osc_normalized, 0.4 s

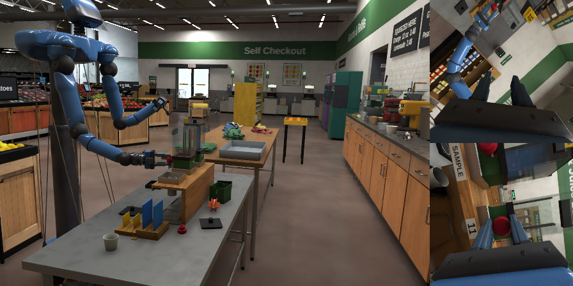R 669 -171 238, 94 33 -1, 0 0 100, 37. L 436 190 488, 27 -96 -8, 61 11 79, 43. Base. Camera 1318 -1727 634, -24 95 -18, 97 25 3

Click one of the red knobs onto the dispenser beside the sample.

[0.023, 0.005, -0.003, 0.000, 0.000, 0.000, 0.41, 0.000, 0.000, 0.000, 0.000, 0.000, 0.000, 0.08, 0.000, 0.000, 0.000]
